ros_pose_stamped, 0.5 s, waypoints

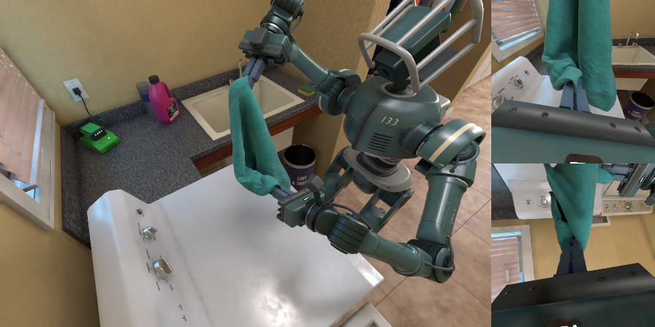R 535 -75 1437, 74 31 -60, -39 92 0, 3. L 556 67 1218, 19 -96 -23, -95 -12 -28, 3. Base. Camera 761 367 1686, -29 -64 -71, -87 48 -8
right_pose: {position: {x: 0.5351, y: -0.0749, z: 1.4365}, orientation: {x: -0.177, y: 0.877, z: 0.087, w: 0.438}}
right_gripper: {position: 0.0035}
left_pose: {position: {x: 0.5557, y: 0.0668, z: 1.2183}, orientation: {x: 0.526, y: -0.581, z: 0.532, w: 0.320}}
left_gripper: {position: 0.0031}
base: {forward: 0.0000, left: 0.0000, turn_left: 0.000}

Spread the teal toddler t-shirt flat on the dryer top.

right_pose: {position: {x: 0.5407, y: -0.1138, z: 1.4041}, orientation: {x: -0.170, y: 0.883, z: 0.082, w: 0.431}}
right_gripper: {position: 0.0056}
left_pose: {position: {x: 0.5563, y: 0.0811, z: 1.2389}, orientation: {x: 0.568, y: -0.627, z: 0.499, w: 0.187}}
left_gripper: {position: 0.0053}
base: {forward: -0.0002, left: 0.0002, turn_left: 0.000}
